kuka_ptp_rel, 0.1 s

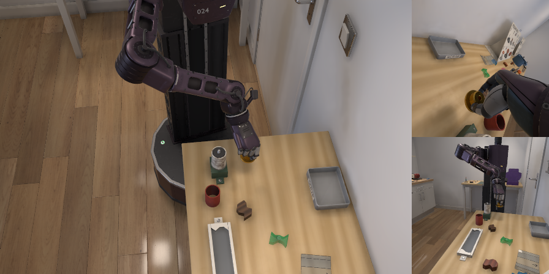R joints 91 26 -120 106 40 -57 94, 515 -29 123, -1 -1 -100, 98 18 -1, 12, tips 12 23 104, 12 58 105, 5 38 53, -8 35 47, -18 35 43. Torso joints 729. Base. Camera 1114 -356 1146, -55 18 -81, 33 94 -1

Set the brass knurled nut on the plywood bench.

PTP_REL {A1 -2.57, A2 -2.96, A3 0.19, A4 -4.34, A5 -0.84, A6 -0.24, A7 1.81}
GRIP(0.0)
SET_torso({t1 -1.7})
